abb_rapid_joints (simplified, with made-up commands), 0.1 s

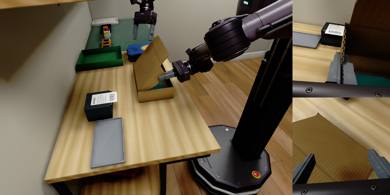R joints 91 64 -88 103 -64 10 90, 539 -213 247, 26 42 -87, 69 -71 -13, 93. L joints 71 6 -122 98 -37 -104 163, 482 -17 124, 98 7 -19, 8 -100 5, 2. Torso joints 781. Base. Camera 606 658 548, -6 -78 -62, -99 12 -6
T_ROB_R: MoveAbsJ [90.8,63.9,-88.1,103.4,-64.2,9.6,89.6], v10, fine, tool0;
T_ROB_R: g_MoveTo 92.9;
T_ROB_L: MoveAbsJ [70.9,6.0,-122.2,98.5,-36.9,-103.9,163.0], v10, fine, tool0;
T_ROB_L: g_MoveTo 2.2;
Set_torso [781.2];
Set_base [0.0,0.0,0.0];

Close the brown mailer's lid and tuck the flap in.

T_ROB_R: MoveAbsJ [101.1,49.8,-96.0,98.1,-75.0,13.4,91.6], v600, fine, tool0;
T_ROB_R: g_MoveTo 99.9;
T_ROB_L: MoveAbsJ [70.6,6.9,-120.5,99.3,-38.6,-104.3,163.2], v80, fine, tool0;
T_ROB_L: g_MoveTo 3.0;
Set_torso [773.9];
